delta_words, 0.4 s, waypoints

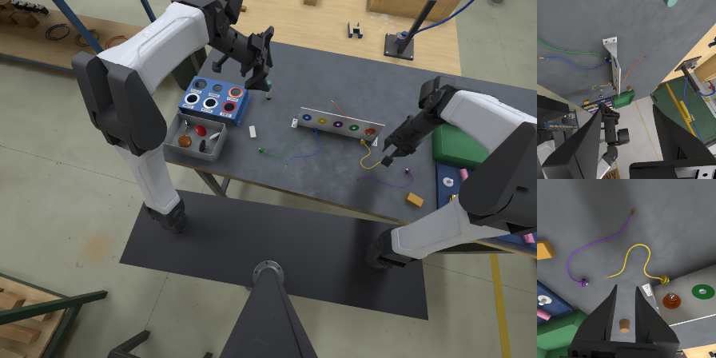R 397 581 318, 17 97 16, -65 -2 76, 27. L -4 441 498, 79 60 7, 12 -27 95, 75. Camera 680, 0 93 36, 100 0 0

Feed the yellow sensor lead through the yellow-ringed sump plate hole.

R right 1 down 86 near 2 tipnear 3 cw 6 tipleft 3 close 1
